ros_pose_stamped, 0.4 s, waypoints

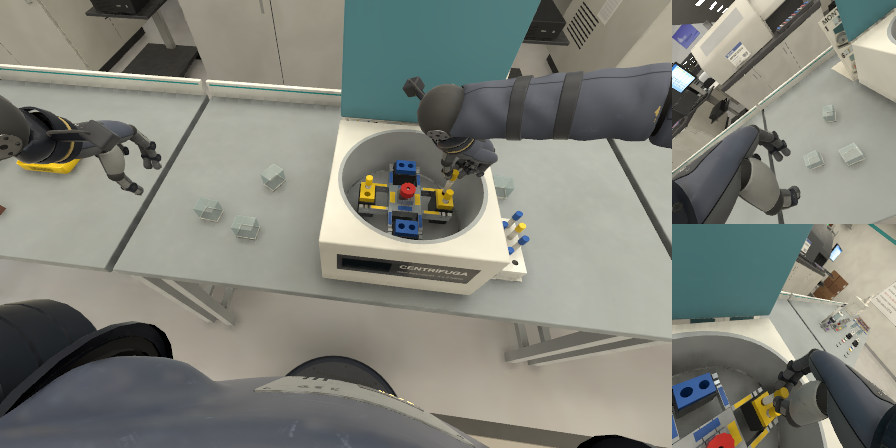R 565 -141 213, 2 -2 -100, 59 -81 3, 8, tips 15 37 123, 24 58 124, 6 61 125, -10 43 56, -22 42 51. L 380 420 279, 0 0 -100, -99 -15 0, 44, tips 15 -17 124, 24 -76 126, 7 -76 125, -10 -40 66, -21 -39 59. Base. Camera 117 15 665, 51 11 -85, 21 -98 0
right_pose: {position: {x: 0.5653, y: -0.1414, z: 0.2134}, orientation: {x: 0.951, y: 0.309, z: 0.008, w: 0.012}}
right_gripper: {position: 0.0078}
right_thumb: {thumb_x: 0.0150, thumb_y: 0.0366, thumb_z: 0.1234}
right_index: {index_x: 0.0236, index_y: 0.0583, index_z: 0.1244}
right_middle: {middle_x: 0.0063, middle_y: 0.0606, middle_z: 0.1248}
right_ring: {ring_x: -0.0104, ring_y: 0.0433, ring_z: 0.0555}
right_little: {little_x: -0.0221, little_y: 0.0420, little_z: 0.0509}
left_pose: {position: {x: 0.3802, y: 0.4198, z: 0.2788}, orientation: {x: -0.758, y: 0.652, z: 0.000, w: 0.003}}
left_gripper: {position: 0.0435}
left_thumb: {thumb_x: 0.0146, thumb_y: -0.0174, thumb_z: 0.1242}
left_index: {index_x: 0.0239, index_y: -0.0759, index_z: 0.1256}
left_middle: {middle_x: 0.0067, middle_y: -0.0759, middle_z: 0.1252}
left_ring: {ring_x: -0.0099, ring_y: -0.0401, ring_z: 0.0660}
left_little: {little_x: -0.0214, little_y: -0.0390, little_z: 0.0595}
base: {forward: 0.0000, left: 0.0000, turn_left: 0.000}

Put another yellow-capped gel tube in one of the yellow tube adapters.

right_pose: {position: {x: 0.5650, y: -0.1412, z: 0.2025}, orientation: {x: 0.951, y: 0.308, z: 0.004, w: 0.008}}
right_gripper: {position: 0.0000}
right_thumb: {thumb_x: 0.0151, thumb_y: 0.0434, thumb_z: 0.1212}
right_index: {index_x: 0.0232, index_y: 0.0564, index_z: 0.1237}
right_middle: {middle_x: 0.0061, middle_y: 0.0556, middle_z: 0.1228}
right_ring: {ring_x: -0.0102, ring_y: 0.0428, ring_z: 0.0557}
right_little: {little_x: -0.0214, little_y: 0.0411, little_z: 0.0515}
left_pose: {position: {x: 0.3803, y: 0.4197, z: 0.2786}, orientation: {x: -0.756, y: 0.654, z: -0.001, w: 0.001}}
left_gripper: {position: 0.0434}
left_thumb: {thumb_x: 0.0147, thumb_y: -0.0175, thumb_z: 0.1242}
left_index: {index_x: 0.0239, index_y: -0.0760, index_z: 0.1259}
left_middle: {middle_x: 0.0066, middle_y: -0.0752, middle_z: 0.1255}
left_ring: {ring_x: -0.0099, ring_y: -0.0401, ring_z: 0.0657}
left_little: {little_x: -0.0207, little_y: -0.0392, little_z: 0.0590}
base: {forward: -0.0003, left: 0.0000, turn_left: -0.001}
